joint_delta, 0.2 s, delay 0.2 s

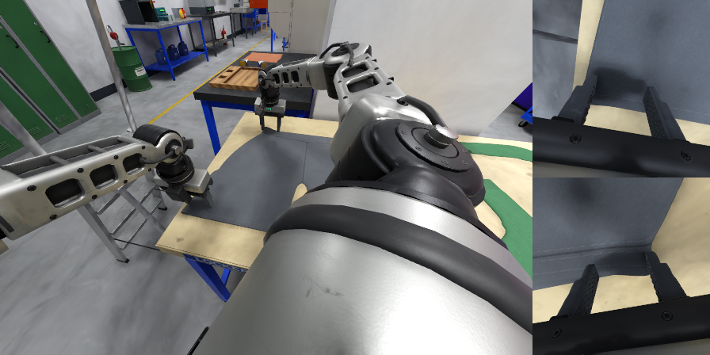R joints 101 71 -123 54 -82 67 -127, 432 -644 32, 6 -17 -98, 94 34 0, 56. L joints 92 -23 -107 58 -80 68 10, 396 -213 32, 5 -13 -99, -94 -34 0, 56. Torso joints 349. Base. Head -57 46. Camera 84 -68 424, 38 -59 -72, -84 -54 0

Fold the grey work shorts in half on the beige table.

R472503528498491496499500 L481502507498476502502500
